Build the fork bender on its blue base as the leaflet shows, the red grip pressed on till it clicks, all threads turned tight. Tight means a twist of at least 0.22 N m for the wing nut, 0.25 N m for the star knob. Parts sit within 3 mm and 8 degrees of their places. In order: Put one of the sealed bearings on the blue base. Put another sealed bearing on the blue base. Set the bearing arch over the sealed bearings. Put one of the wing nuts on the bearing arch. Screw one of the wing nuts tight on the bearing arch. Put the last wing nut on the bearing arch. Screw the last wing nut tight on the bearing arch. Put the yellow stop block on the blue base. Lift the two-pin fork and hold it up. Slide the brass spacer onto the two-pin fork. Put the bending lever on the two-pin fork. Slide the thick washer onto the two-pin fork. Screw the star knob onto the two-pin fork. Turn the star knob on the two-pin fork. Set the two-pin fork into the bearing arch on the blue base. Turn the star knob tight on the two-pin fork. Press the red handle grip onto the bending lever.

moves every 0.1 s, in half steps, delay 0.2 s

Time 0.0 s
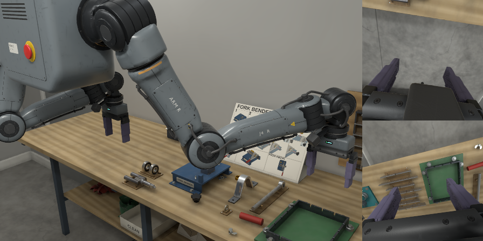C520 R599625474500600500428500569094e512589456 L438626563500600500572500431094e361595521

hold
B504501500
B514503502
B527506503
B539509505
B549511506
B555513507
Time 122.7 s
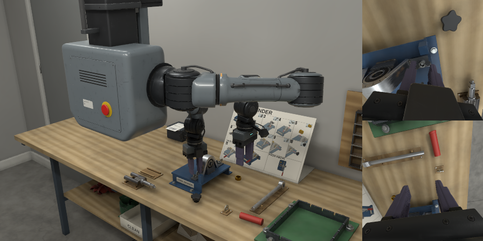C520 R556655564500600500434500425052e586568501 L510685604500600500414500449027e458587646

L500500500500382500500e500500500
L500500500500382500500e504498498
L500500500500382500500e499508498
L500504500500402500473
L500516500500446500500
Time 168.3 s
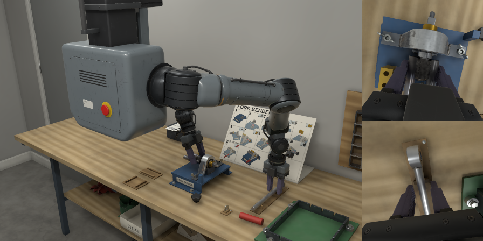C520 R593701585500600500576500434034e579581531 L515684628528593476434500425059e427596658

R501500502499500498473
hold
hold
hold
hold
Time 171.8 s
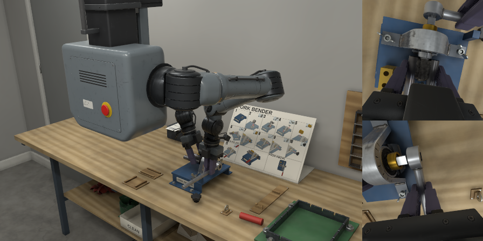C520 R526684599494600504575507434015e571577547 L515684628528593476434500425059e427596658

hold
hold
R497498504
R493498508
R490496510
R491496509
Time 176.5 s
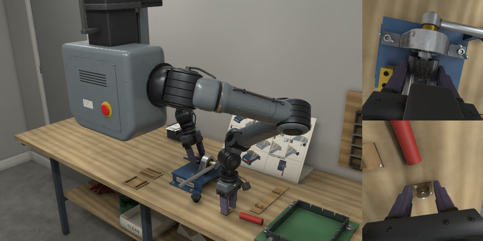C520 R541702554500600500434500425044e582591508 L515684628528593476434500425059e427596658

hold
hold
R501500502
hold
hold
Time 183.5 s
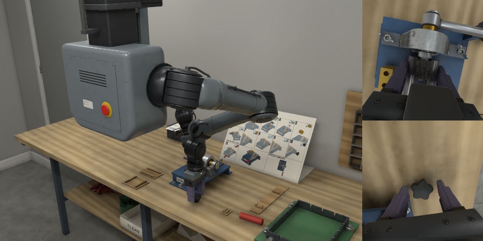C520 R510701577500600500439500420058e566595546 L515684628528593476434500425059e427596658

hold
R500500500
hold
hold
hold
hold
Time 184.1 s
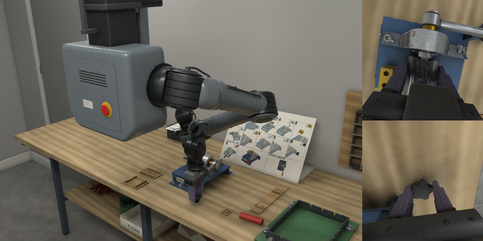C520 R510701577500600500439500420040e566595546 L515684628528593476434500425059e427596658

hold
R512486493
R526468489
R521452493503504501500
R509444500505510504500e523462483
R500448504509526513500
R502454508514542522500
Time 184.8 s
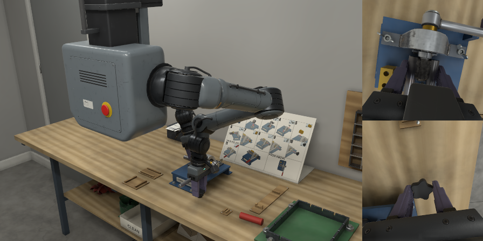C520 R514693576499600501438500422040e570590542 L515684628528593476434500425059e427596658

R502456508514550526500
R503456510513550529500
R503458510511548533500
R503460510509548534500
R503462510507548535500e516496415
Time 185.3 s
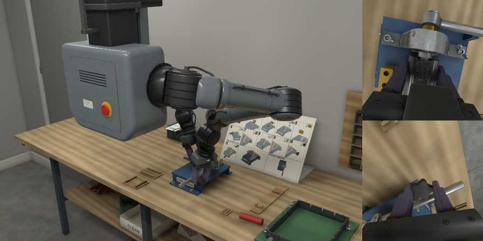C520 R514680577481597517412491453040e580586524 L515684628528593476434500425059e427596658

R506466511505546536500e510496417
R512468514503544539500e505498420
R520472516502544542500e501498425
R532482522500544543500
R540492524498540544500
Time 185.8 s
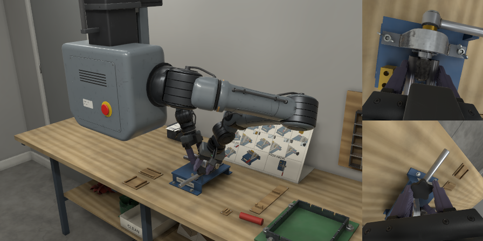C520 R516671581460585534409460493040e584585501 L515684628528593476434500425059e427596658

R538498525495538546500
R532500522493536547500
R529500521493534547500
R533500519491532548500
R533502519491530550500
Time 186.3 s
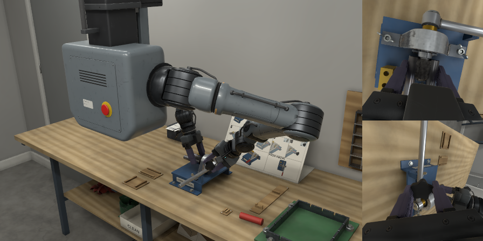C520 R525669587443566549437426526040e582588488 L515684628528593476434500425059e427596658

R534502521489528551500
R535502520487524552500
R536500521485522553500
R538500521483520554500
R535500520484516556500
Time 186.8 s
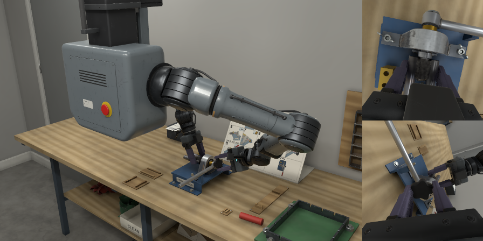C520 R535669592431541560488412546040e580595486 L515684628528593476434500425059e427596658

R534502518484514556500
R531502520483512554500e475554520
R528504519483508554500e467564527
R523508517485504553500e463564538
R515516519488502538500e471548543
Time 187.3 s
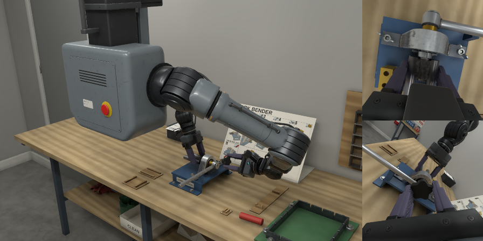C520 R544670597425513565538428558040e575606490 L515684628528593476434500425059e427596658

R508528523493502517500e478532548
R496538522498500505500e481524549
R483542523e480524547
R472536528e477524542
R469528530e474520536
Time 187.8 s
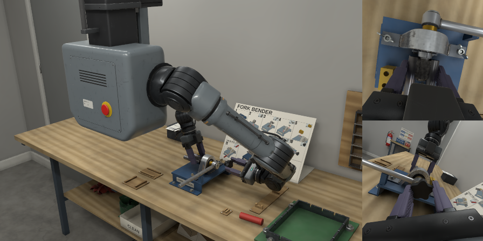C520 R546677602425499566555444562040e567619502 L515684628528593476434500425059e427596658

R481516519
R494504506
hold
hold
R497500504
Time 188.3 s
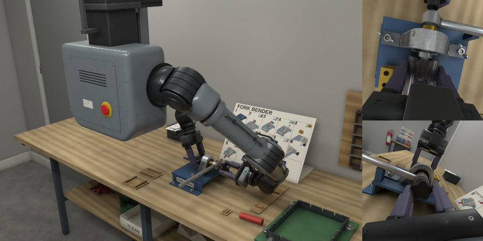C520 R541682607425500566554443562040e563623510 L515684628528593476434500425059e427596658

R493502508
R493502508
R496500505e491506505
R497498504e489506506
R496500505
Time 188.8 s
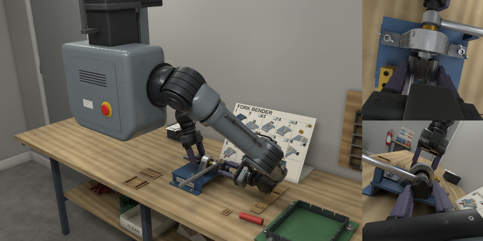C520 R540682608425500566554443562040e562623511 L515684628528593476434500425059e427596658

R499500503500500500500
hold
hold
R502500504464500530500e485508524
R502502504432500559500e474512550
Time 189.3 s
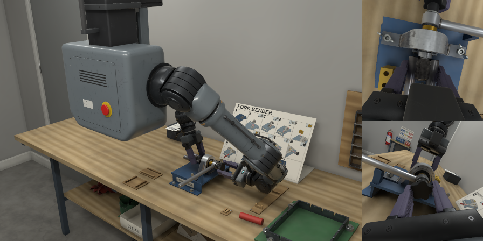C520 R539682608425500566554443562040e561624511 L515684628528593476434500425059e427596658

R501502502425500567500 L501496502499502498500
R501502502427502564500e481502549
R501502502439500555500
R498502501455500542500
R501502502469500528500e478478582
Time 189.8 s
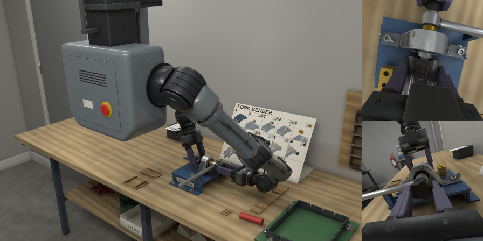C520 R539683608425500566565517574040e557626522 L515684628528593475434500425059e427596658

R502500504
R502500504496500502500
hold
hold
R502500504535502468500
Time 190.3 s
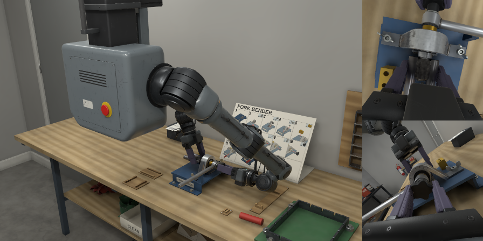C520 R539683608425500566560541569040e553622536 L515684628528593475434500425059e427596658

R503498505571502437500
R502500504585502425500e509512466
R504500503587502424500e518522423
R505500502586502423500e524520401
R505498502586502423500
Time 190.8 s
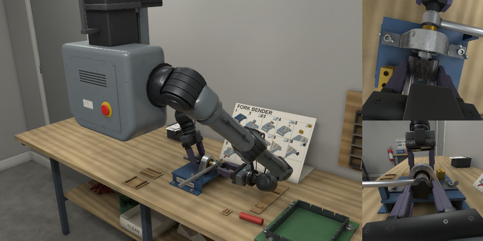C520 R539682608425500566564476573040e554623532 L515684628529593475434500425059e426596658

R507498501586502423500
R508498498581502430500
R508498498551502455500
hold
hold
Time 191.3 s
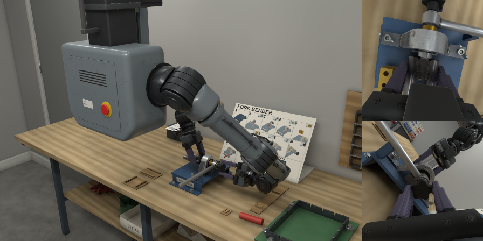C520 R540682608425500566521405523040e559625516 L515684628529592475434500425059e426596658

hold
R504500495536500470500
R509498491573500436500
R510492490583500426500
R509484491583502426500
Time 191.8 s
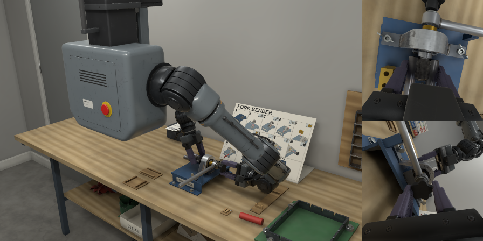C520 R540682607425500566502400502040e560624513 L515684628529592475434500425059e427596658

R509474491583502426500
R507468492583500426500
R504468495583500426500
R502476499585502425500
R500488500585502425500
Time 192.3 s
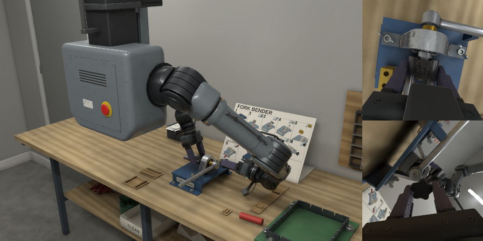C520 R543676605425500566443450435040e566620504 L515684628529592475434500425059e426596658

R500498500583500426500
R500502500583500426500
R501502502583500426500
R500510500585502425500
R501516502585502425500
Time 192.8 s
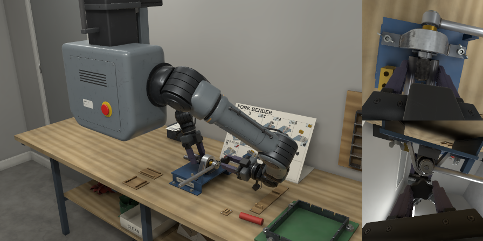C520 R543674604425500566444552436040e570615501 L515684628529592475434500425059e426596658

R501520502583500426500
R502520504583500426500e496504531
R501520502583500426500
R501518502586502427500
R503518501586502427500
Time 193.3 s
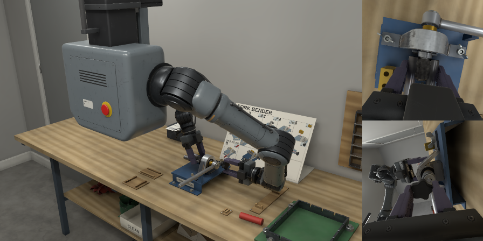C520 R543679605425501566504600503040e570614506 L515684628529592475434500425059e426596658

R501516502583500426500
R498510505583500426500
R496502509585502425500
R495500507585502425500
R495500507583500426500
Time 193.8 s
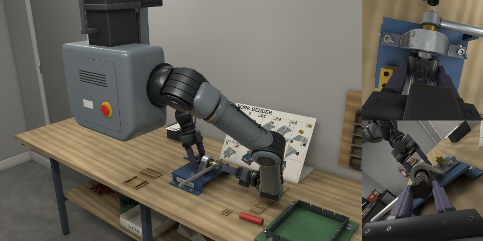C520 R543682605425500566560543567040e566619513 L515684628529592475434500425059e426596658

R494500506583500426500
R494500506577500432500
R496500505548500459500
R498498501518500486500
R500498500
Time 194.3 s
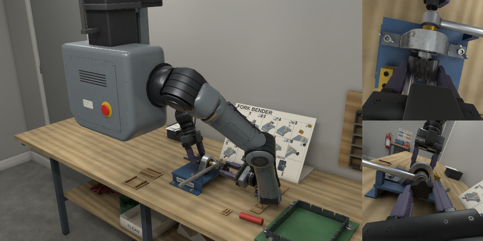C520 R541682607425500566556447564040e561622520 L515684628529592475434500425059e426596658

hold
hold
R496500505
R493500508
R493498508
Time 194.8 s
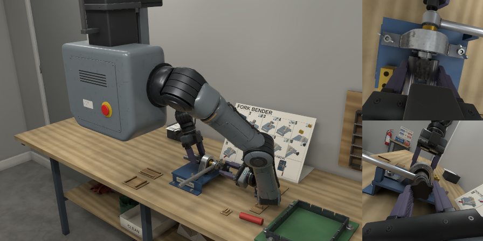C520 R541682607425500566555444562040e560623521 L515684628529592475434500425059e426596658

R497500506
R496500505
R496500505
R498500505
hold
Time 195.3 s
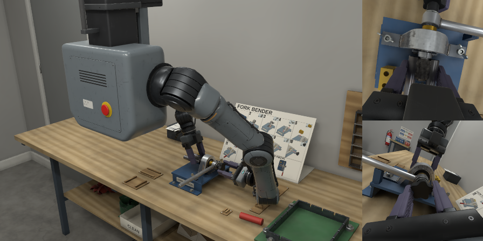C520 R539682608425500566555444562040e560623522 L515684628529593475434500425059e426596658

R500500504500500500500
hold
hold
R500500504466500529500
R500500504431500562500
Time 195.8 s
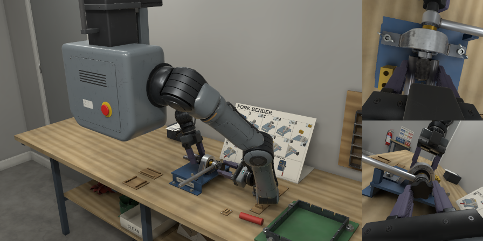C520 R539682608425500566555444562040e560623522 L515684628529593475434500425059e426596658

R498500505419500573500
R498500505419500573500
R498500505417500574500
R498500505417502574500
R498500505416502572500
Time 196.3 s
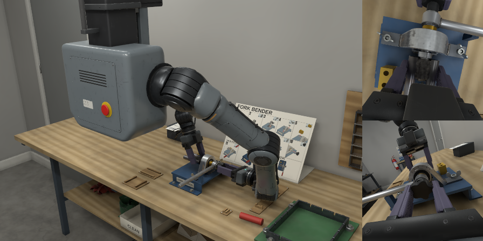C520 R539683608424500565563526573040e563620518 L515684628529593475434500425059e426596658

R498498505417500574500
R498498505419502573500
R498498505418502571500
R500498504416500572500
R500498504423502568500
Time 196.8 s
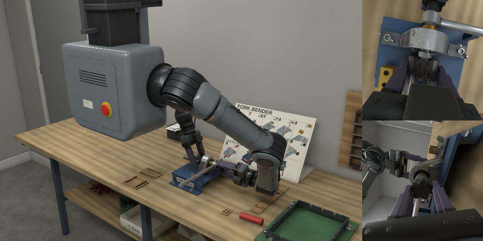C520 R539683608425500566518596520040e566619512 L515684628529593475434500425059e426596658

R500498504452502541500
R500500504483502516500 L502496499
hold
hold
R505498502
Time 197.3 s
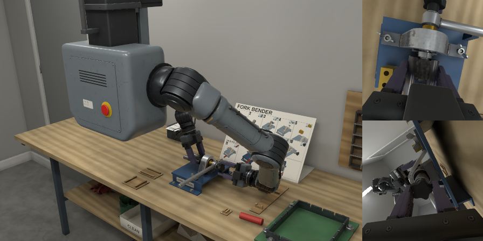C520 R538683608424500565479595476040e566619510 L515684628528593475434500425059e426596658

R508498498
hold
R507500501500502500500
R505500502
hold
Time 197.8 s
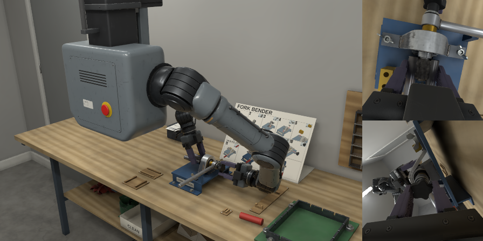C520 R539683607424500565479595475040e566619509 L515684628529592475434500425059e427596658

hold
R502500504
R499500507500502500513
hold
hold
hold
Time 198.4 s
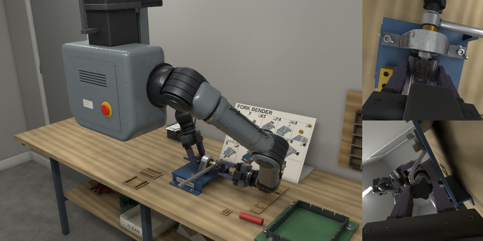C520 R539683608424500565479595475040e566619510 L515684628529593475434500425059e426596658

R500500500506502494500
R500498500537502467500
R500498500569502438500
R501498502585500425500
R501500502588500422500
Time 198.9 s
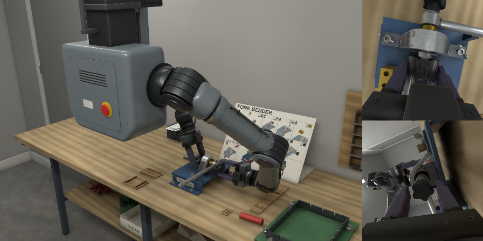C520 R539682608425500566496600494053e567619510 L515684628529592475434500425059e426596658

R500500500588500424500e491504525
R500500500588500424500
R498500501588500424500
R501500502588502424500
R501500502588502424500
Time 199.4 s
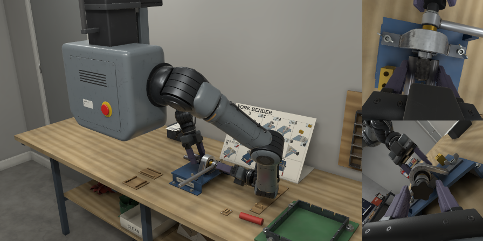C520 R539682608425500566557550565053e565618515 L515684628529593475434500425059e427596658

R501500502588500422500
R501500502588500422500
R500500500588500424500e479516516
R497502499588500424500e484512508
R500502500581500427479e489510506
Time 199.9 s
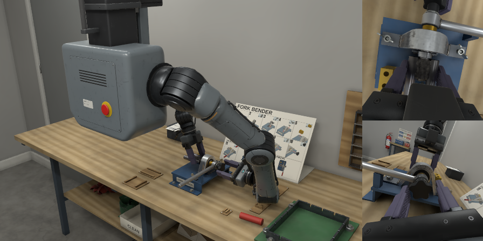C520 R539682609425500566554443562053e561622522 L515684628529592475434500425059e426596658

R501500502551500455500
R500500500
R500500500502500499500
hold
hold
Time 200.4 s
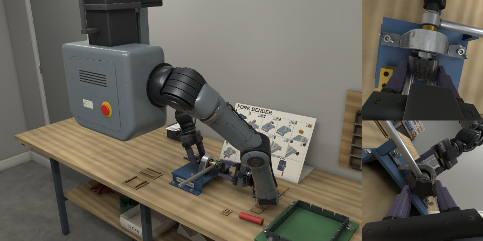C520 R539683608425500566522405524042e558624523 L515684628529592475434500425059e426596658

R501500502494500506500
R500500500463500533500
R500500500429500563500
R500498500413500576500
R500498500412500578500
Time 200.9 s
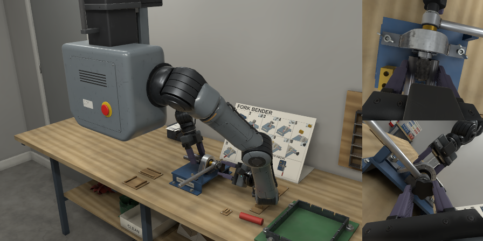C520 R539683608425500566537417542040e559623522 L515684628529593475434500425059e427596658

R501496502414500577500 L500496500500500500500
R501496502412500578500
R501496502412502578500
R502496504414502577500
R503496505412502578500
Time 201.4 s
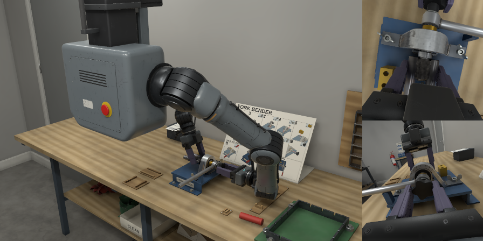C520 R538683608424500566565515575040e565619516 L515684628529592475434500425059e426596658

R505496504412502578500
R505496504412502578500
R506496506413502576500
R506498506412502576500
R506498506419502573513
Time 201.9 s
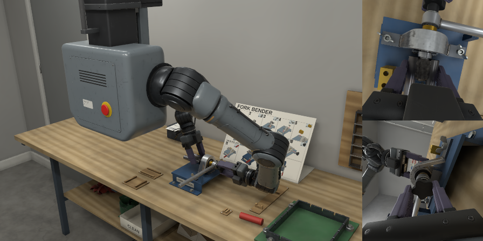C520 R538682608424500565520595522040e567618510 L515684628529592475434500425059e426596658

R506500506449502545500
L501496502
hold
hold
hold
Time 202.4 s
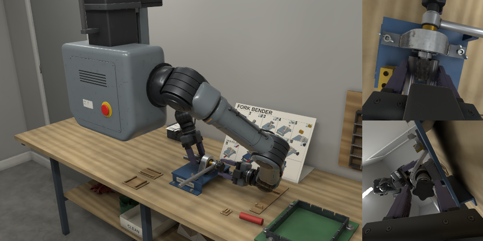C520 R539682608424500565479594475053e566619509 L515684628529592475434500425059e426596658

R500500500506502494500
R500502500537502467500
R499504498571500437500
R500502500587500424500
R501500502588500422500
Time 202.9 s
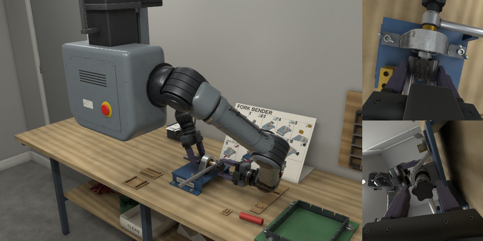C520 R539682608425500566495600494053e566619509 L515684628529592475434500425059e426596658

R501500502588500422500
R501500502588500424500
R500502500588500424500
R500500500588502424500
R501500502588502424500
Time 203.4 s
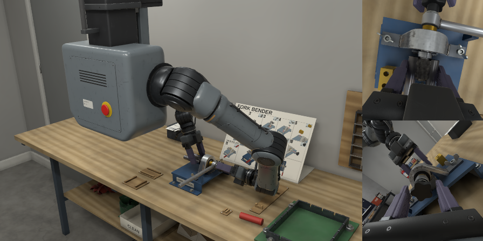C520 R539682608425500566557550565053e566618513 L515684628529592475434500425059e426596658

R501500502588500422500
R501500502588500422500
R501498502588500424500
R498498501588500424500
R501498502582500429479
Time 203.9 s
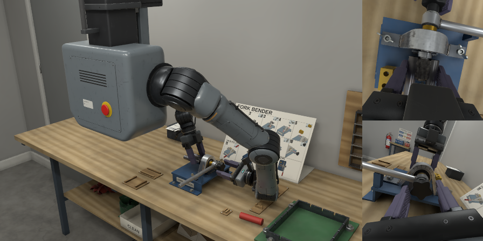C520 R539682609425500566554443562053e564620519 L515684628529592475434500425059e426596658

R501498502551500455500
hold
hold
hold
hold
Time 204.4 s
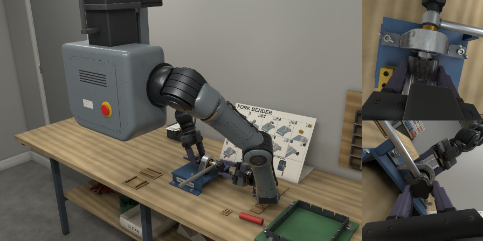C520 R539682609425500566521405524041e559623523 L515684628529592475434500425059e426596658

R500500500494500506500
R500500500463500533500
R501500502429500563500
R501500502416500576500
R501500502412500578500
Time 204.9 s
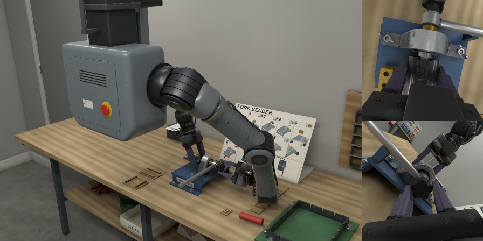C520 R539682609425500566537417542040e560622522 L515684628529592475434500425059e427596658

R501498502412500578500
R501498502412500578500
R501498502412502578500
R502498504414502577500
R504498503414502577500
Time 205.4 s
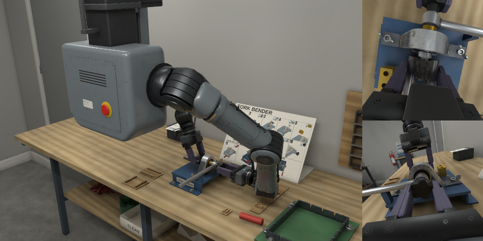C520 R538683608424501566565515575040e565619516 L515684628529592475434500425059e426596658

R504498503412502578500
R504498503412502578500
R505498504412502578500
R505498504412504578500
R505498504418504571500
